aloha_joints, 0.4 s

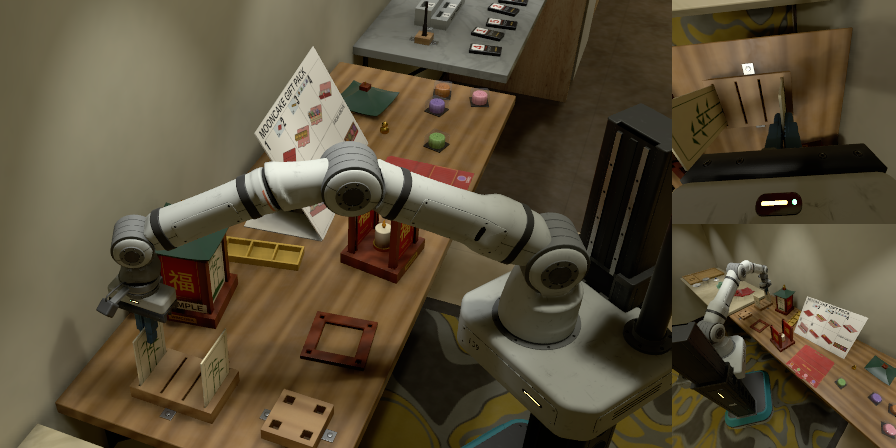R joints 29 58 55 -1 66 118, 690 -349 120, 1 -3 -100, 56 -83 3, 3. Torso joints 513. Base. Camera 1015 732 1242, -44 -65 -62, -83 56 1
[0.500, 1.008, 0.954, -0.021, 1.155, 2.055, 0.03, 0.513, 0.000, 0.000, 0.000]

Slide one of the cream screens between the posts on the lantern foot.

[0.500, 0.993, 0.955, -0.021, 1.169, 2.055, 0.00, 0.513, 0.000, 0.000, 0.000]
